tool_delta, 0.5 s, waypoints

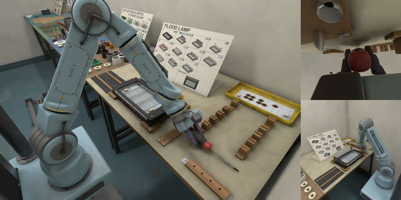R 143 474 375, 48 70 -53, 74 0 67, 32. Base. Camera 499, -2 61 79, 100 3 0

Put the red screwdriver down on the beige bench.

R504500504500501500515 B500500500
